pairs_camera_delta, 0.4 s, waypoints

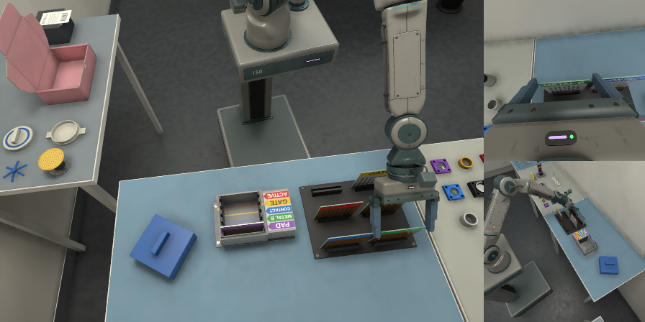R 362 152 660, 11 96 24, -99 12 -1, 110. Camera 777, -5 -48 -88

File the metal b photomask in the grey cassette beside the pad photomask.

position x=+1 y=+7 z=+12 rotation rx=-0.1 ry=+0.0 rz=+0.0
